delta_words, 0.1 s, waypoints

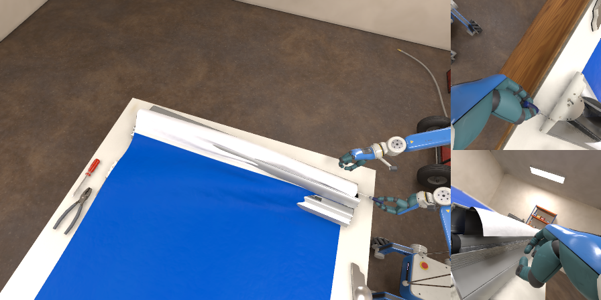R 536 1093 587, -54 81 -24, -84 -54 7, 2, tips 18 34 106, 18 60 108, 7 43 74. L 690 1142 465, -90 13 41, 0 -95 31, 5, tips 18 -37 124, 23 -60 126, 6 -54 124. Base. Camera 1161, 3 85 52, 100 -4 0

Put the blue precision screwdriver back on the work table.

R left 1 down 1 tipaway 0t500499500i500500500m500500500 L left 2 away 2 tipnear 8 cw 1 tipleft 4 close 5t498480492i498517494m500502499 B500500500
